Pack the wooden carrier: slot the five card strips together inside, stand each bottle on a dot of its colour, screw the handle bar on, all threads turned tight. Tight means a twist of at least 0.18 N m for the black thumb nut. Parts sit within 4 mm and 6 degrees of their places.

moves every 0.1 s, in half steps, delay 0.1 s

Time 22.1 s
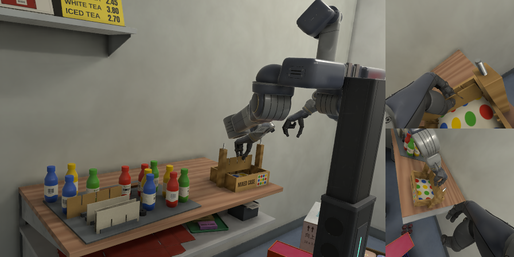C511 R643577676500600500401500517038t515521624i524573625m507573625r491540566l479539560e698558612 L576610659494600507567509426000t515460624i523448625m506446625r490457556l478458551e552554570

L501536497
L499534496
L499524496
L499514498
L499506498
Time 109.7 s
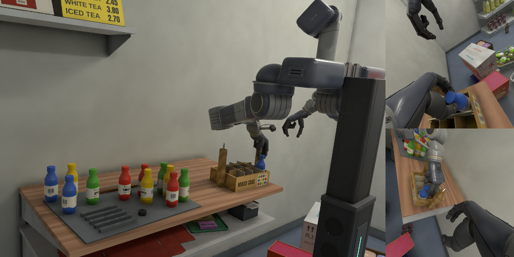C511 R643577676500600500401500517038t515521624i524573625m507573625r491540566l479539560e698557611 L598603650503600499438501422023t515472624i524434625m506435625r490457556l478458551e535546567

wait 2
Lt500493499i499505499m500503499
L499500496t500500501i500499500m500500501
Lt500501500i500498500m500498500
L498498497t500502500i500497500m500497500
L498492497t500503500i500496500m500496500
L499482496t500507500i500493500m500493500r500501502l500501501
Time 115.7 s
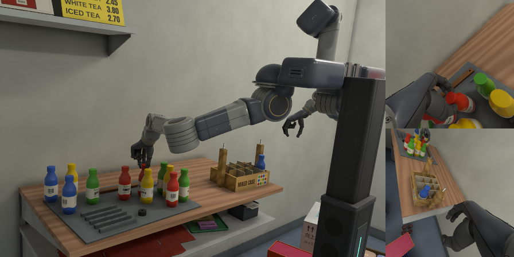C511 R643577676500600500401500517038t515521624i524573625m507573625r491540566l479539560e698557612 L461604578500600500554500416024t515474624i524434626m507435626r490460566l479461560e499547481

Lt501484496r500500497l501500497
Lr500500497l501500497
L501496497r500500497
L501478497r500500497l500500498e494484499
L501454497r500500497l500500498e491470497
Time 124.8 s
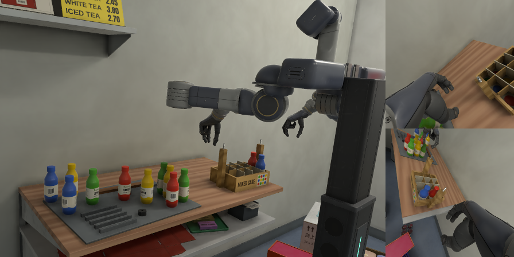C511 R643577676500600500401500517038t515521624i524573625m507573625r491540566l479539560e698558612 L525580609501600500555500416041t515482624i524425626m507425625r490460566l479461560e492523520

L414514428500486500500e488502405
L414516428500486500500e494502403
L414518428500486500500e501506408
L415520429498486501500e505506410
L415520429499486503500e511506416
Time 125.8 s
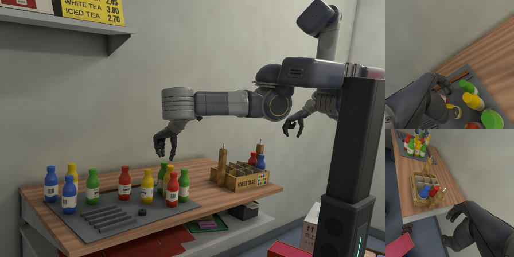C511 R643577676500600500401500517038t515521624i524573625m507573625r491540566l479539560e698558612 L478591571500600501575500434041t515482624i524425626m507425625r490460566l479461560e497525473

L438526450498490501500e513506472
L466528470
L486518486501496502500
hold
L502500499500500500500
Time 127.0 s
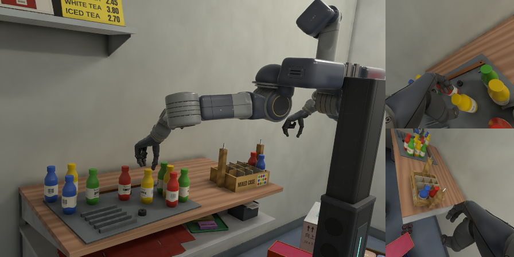C511 R643577676500600500401500517038t515521624i524573625m507573625r491540566l479539560e698558612 L466597562500600500579500439041t515482624i524425626m507425625r490460566l479461560e499527469

hold
hold
Le503520498
Le512554492
Le517574493
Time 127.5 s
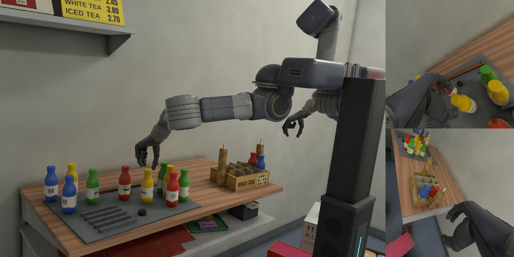C511 R643577676500600500401500517038t515521624i524573625m507573625r491540566l479539560e698558612 L467597562500600500579500439041t515482624i524425626m507425625r490460566l479461560e500533468

Le521578498
L499498498e525582505
Le528582510
Le530580516
Le530576521
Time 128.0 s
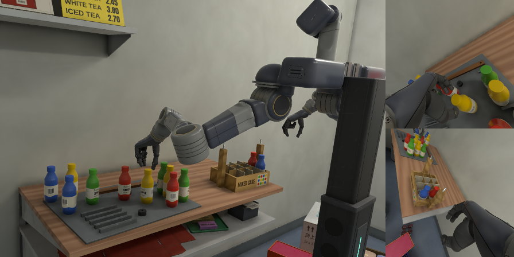C511 R643577676500600500401500517038t515521624i524573625m507573625r491540566l479539560e698557612 L466597562500600500579500439041t515482624i524425626m507425625r490460566l479461560e505550469

Le532572527
Le533566531
Le531558532
hold
hold
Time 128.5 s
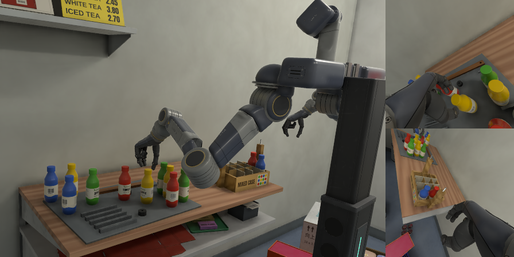C511 R643577676500600500401500517038t515521624i524573625m507573625r491540566l479539560e698558612 L466597562500600500579500439041t515482624i524425626m507425625r490460566l479461560e515570476

hold
L502512496t500498500i499504499m500501500
L502526496t500495500i499507499m500504500
L501532497t500495500m500504500
L501528497t500495500i500504500m500504500
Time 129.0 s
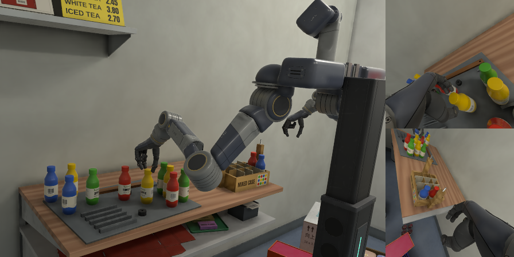C511 R643577676500600500401500517038t515521624i524573625m507573625r491540566l479539560e698558612 L466602562500600500579500439033t515478624i523431625m507429625r490460566l479461560e517572476

L501518497t500496500i500504500m500504500
L501508497t500496500m500504500
Lt500496500i500499500m500504500
Lt500501500m500504500
Lm500504500
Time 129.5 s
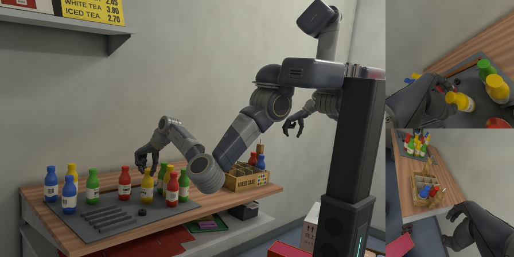C511 R643577676500600500401500517038t515521624i524573625m507573625r491540566l479539560e698558612 L466604562500600500579500439026t515474625i524432625m507434625r490460566l479461560e518573476

Lt500494499i500503500m500501500
Lt501488497i500505499m499502499r500500497l501500498
Lt500491498i500503499m499500499
Lt500492498i499504499m500503498r500500497l501500497
Lt500491498i499506499m500504498r500500497l501500497
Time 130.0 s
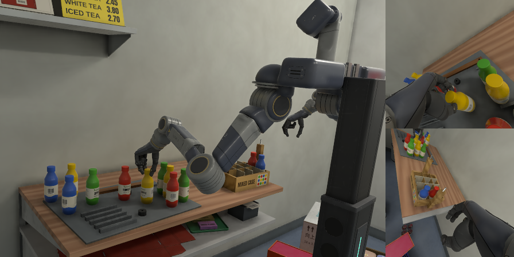C511 R643577676500600500401500517038t515521624i524573625m507573625r491540566l479539560e698558612 L467604562500600500579500439024t515472624i524432625m506434625r490460563l479461557e518573476

L501492497t501491498
L502476499r500500497l500500498
L500454500t501490498m500505499r500500497l500500498
L501428502t501488497i499507498l500500498
L506406506500502500500t501487496m500506498r499499498l500499498
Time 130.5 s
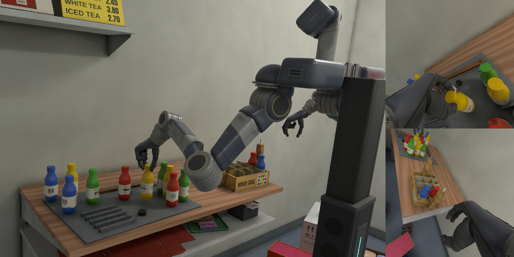C511 R643577676500600500401500517038t515521624i524573625m507573625r491540566l479539560e698558612 L467595562500600500579500439023t515472624i524433625m506434625r491460559l479461553e515570477

L510396515500504500500e449446517
L519396528500508500500i499507498r500499498l500499499e444440525
L528404546500512500500r500499499l500499499e445442541
L537416560500514500500e450446552
L546432573500518500500e458452564
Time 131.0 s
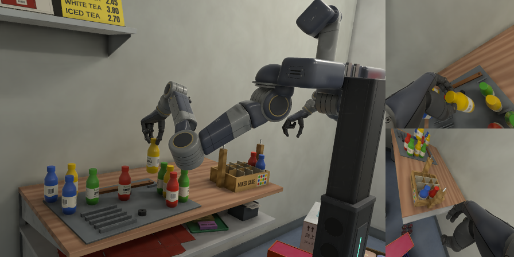C511 R643577676500600500401500517038t515521624i524573625m507573625r491540566l479539560e698558612 L472570572500600500573500432023t515472624i524433625m506435625r490459557l478459552e501555486

L554450582500522500500t502487497r500499499l500499499e467460570
L560468587502522499500e476470573
L565482587502522499500e485478572
L566494586500524500500e493484577
L568502585500524500500e499490575
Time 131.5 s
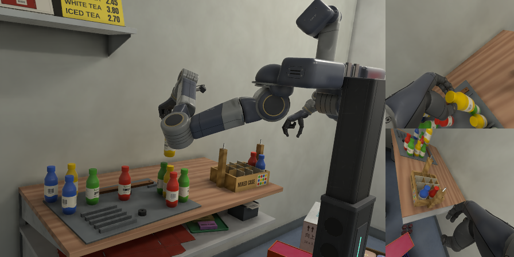C511 R643577676500600500401500517038t515521624i524573625m507573625r491540566l479539560e698558612 L489562596500600499557499418023t515472624i524433625m506435625r490458556l478458551e495547506

L570508583502524499500e504492572
L573512581503524501500e509494571
L575512580501524502500e513494571
L575512577500524500500e517492573
L578510575502524499500e522496569
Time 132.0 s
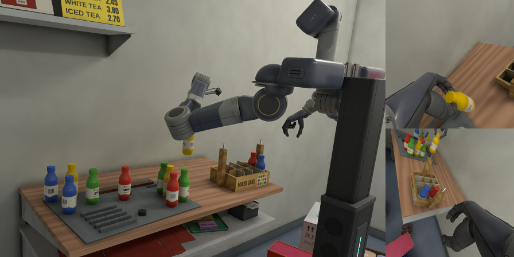C511 R643577676500600500401500517038t515521624i524573625m507573625r491540566l479539560e698558611 L508566619500600499537499407023t515472624i524433625m506435625r490458556l478458551e498545526

L579512572502524499500e526496569
L581512571503524501500e529490569
L583512567501524502500
L585510566500524500500
L586510565502524499500
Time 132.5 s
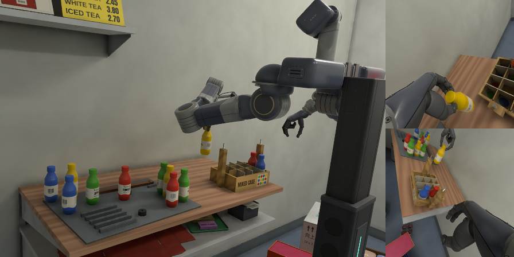C511 R643577676500600500401500517038t515521624i524573625m507573625r491540566l479539560e698558611 L531570640500600499515499401023t515472624i524433625m506435625r490458556l478458551e507543545

L588510564502524499500
L590510560502524499500e552488561
L591510558503524501500e556484559
L591512555503524501500e562486557
L593510554502524499500e571488556
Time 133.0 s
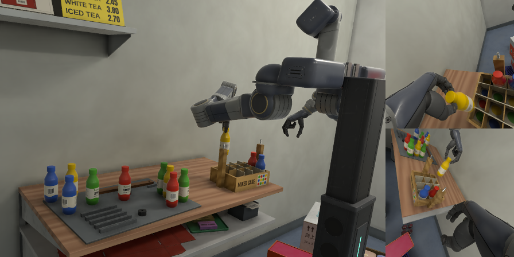C511 R643577676500600500401500517038t515521624i524573625m507573625r491540566l479539560e698558611 L556573657500600499492499400023t515472624i524433625m506435625r490458556l478458551e522540562

L595510553502524499500e579486554
L597510549502524499500e586484551
L592512545503522501500e589482544
L568522530503516501500
L536526515502508499500
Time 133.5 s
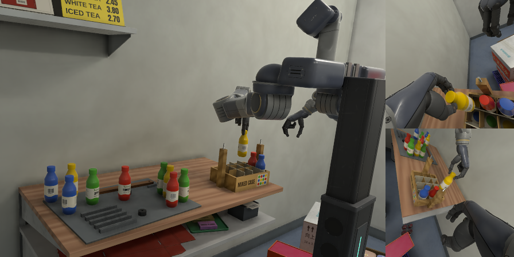C511 R643577676500600500401500517038t515521624i524573625m507573625r491540566l479539560e698558611 L580578671500600500472500404023t515472624i524433625m506435625r490458556l478458551e543536573

L511522502
L501510497
hold
hold
hold
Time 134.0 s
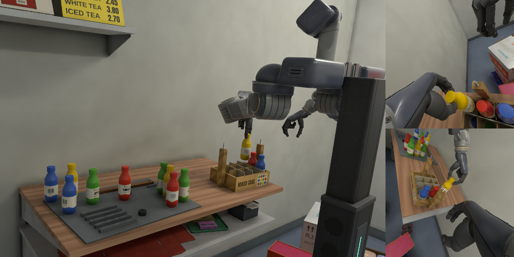C511 R643577676500600500401500517038t515521624i524573625m507573625r491540566l479539560e698558611 L581582672501600500471500404023t515472624i524433625m506435625r490458556l478458551e546537574

Lt500488497i498508498r499499500
hold
L498496494
L497496492
hold
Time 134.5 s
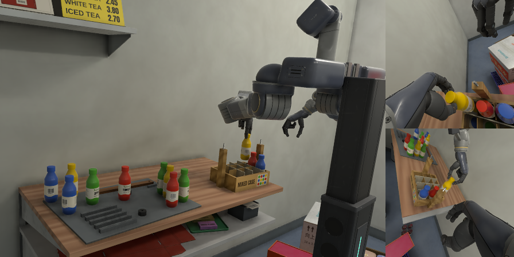C511 R643577676500600500401500517038t515521624i524573625m507573625r491540566l479539560e698558611 L581582671501600500471500404023t515472624i523433625m506435625r490457556l478458551e545538574

hold
L501496494
hold
L501500494
L504506495501502502500
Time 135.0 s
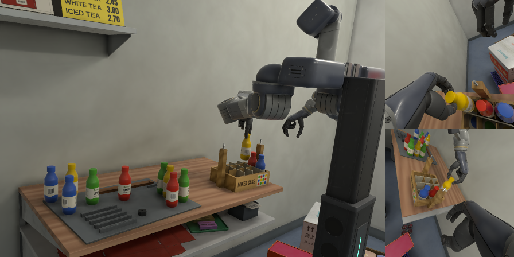C511 R643577676500600500401500517038t515521624i524573625m507573625r491540566l479539560e698558611 L581582671501600500471500404023t514472624i523433625m506435625r490457556l478458551e545538574

L505514497
L504518495
L499526496
L498534497499500498500
L496542498
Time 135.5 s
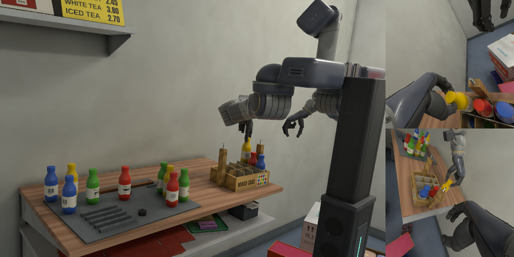C511 R643577676500600500401500517038t515521624i524573625m507573625r491540566l479539560e698558611 L582589671500600499470499405023t514472624i523433625m506435625r490457556l478458551e546541573

L496544498499500498500
L498546497
L498542497501500497500
L498532497
L499524496499500498500
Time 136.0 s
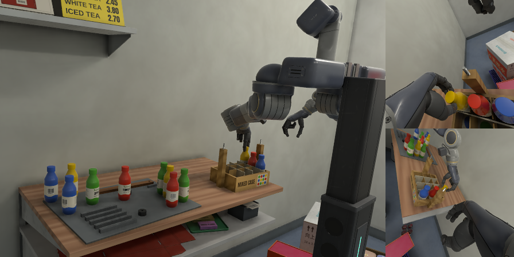C511 R643577676500600500401500517038t515521624i524573625m507573625r491540566l479539560e698558611 L581601672502600499470499405023t514472624i523433625m506435625r490457556l478458551e550546573

L501512497
L499502496
L499498496
hold
hold
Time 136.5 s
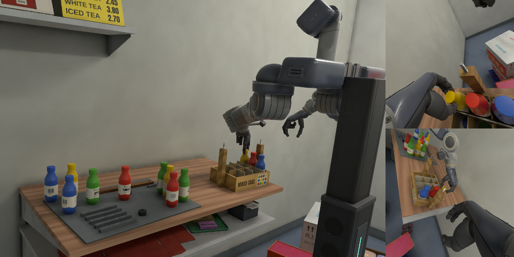C511 R643577676500600500401500517038t515521624i524573625m507573625r491540566l479539560e698558611 L581603672502600498470499405023t514472624i523433625m506435625r490457556l478458551e551546573

Lt501493498i500504499m500503499
Lt499500500i500501500m500501500
L499496496t500501500i500498500m500498500
Lt500502500i500497500m500497500
L499490496t500503500i500496500m500496500
L498482494t500507500i500493500m500493500r500501502l500501501
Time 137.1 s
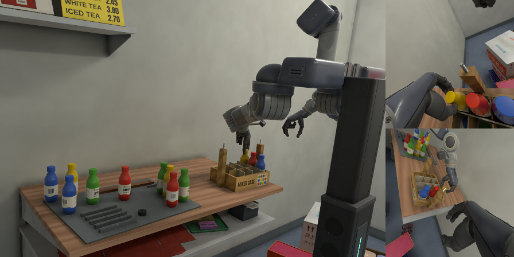C511 R643577676500600500401500517038t515521624i524573625m507573625r491540566l479539560e698558611 L581603672502600498470499405028t514475624i523430625m506432625r490457556l478458551e551546573

L492468491i500496500r500500504l501503503
L480458484t501504500i500498500m500496500r500501503l501502505
L454456470r500502506e437496481
L427464455l500500502e416506467
L410474444500502500500r500501505l500499503e414516456
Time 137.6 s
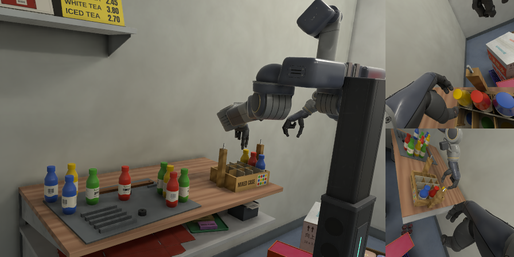C511 R643577676500600500401500517038t515521624i524573625m507573625r491540566l479539560e698558611 L574594668502600498470499405040t515481624i523426625m506426625r490459562l478461556e537546568

L408482441r500500502e421518449
L412490439500502500500r500500502l501500502
L415492436
L415494434500502500500l500500501
L414496432l500500501e446516437
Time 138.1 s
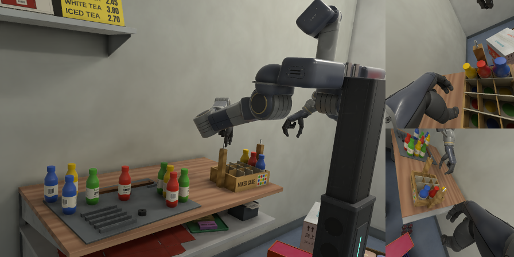C511 R643577676500600500401500517038t515521624i524573625m507573625r491540566l479539560e698558611 L552590654502600499469500405040t515481624i523426625m506426625r490460566l479460558e520551556

L418498430498502501500
L418500427
L422502425500502500500
L423502424500502500500
L427500421e473512429
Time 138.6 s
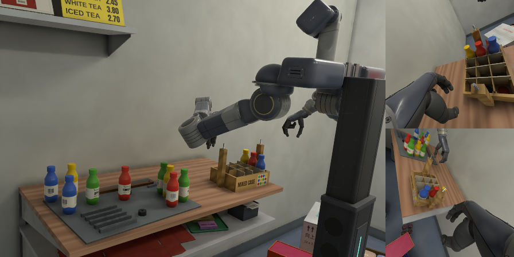C511 R643577676500600500401500517038t515521624i524573625m507573625r491540566l479539560e698558611 L527590633501600500467500406040t515481624i523426625m506426625r490460566l478460559e507558532

L428502420500502500500
L429504418
L432504415498502501500
L435504413498502501500e493510431
L437506412500502500500e497510430
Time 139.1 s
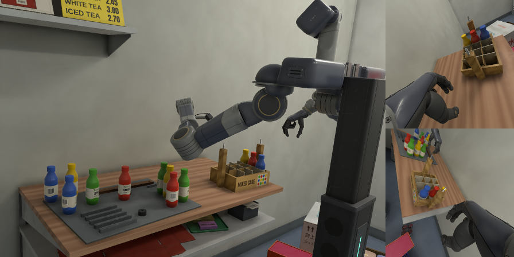C511 R643577676500600500401500517038t515521624i524573625m507573625r491540566l479539560e698558612 L508591611501600500466500406040t515481624i523426625m506426625r490460566l478460559e503563512

L438506409500502500500e503512431
L442504409e507512435
L445506407500502500500e511510437
L449508412e512508442
L462516432498502501500
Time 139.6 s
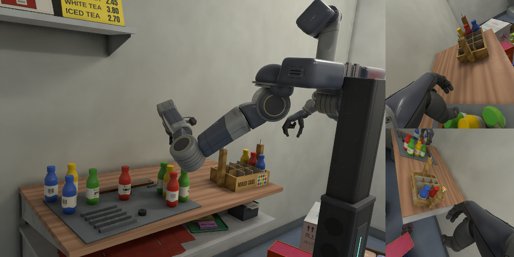C511 R643577676500600500401500517038t515521624i524573625m507573625r491540566l479539560e698558612 L492593587500600500464501407040t515481624i523426625m506426625r490460566l478460559e506566494

L479524457
L491516479
L498506494500500500500
hold
hold
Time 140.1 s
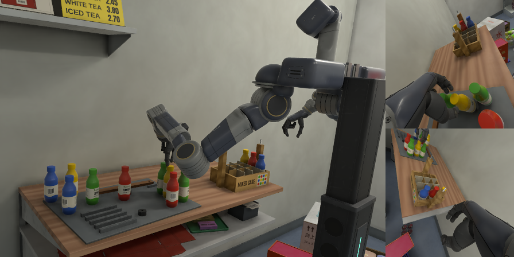C511 R643577676500600500401500517038t515521624i524573625m507573625r491540566l479539560e698558612 L488597579500600500463500407040t515481624i523426625m506426625r490460566l478460559e508568490

hold
hold
L500498500
hold
hold
L502500499
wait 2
L500512500t500495500i500505500m500504500
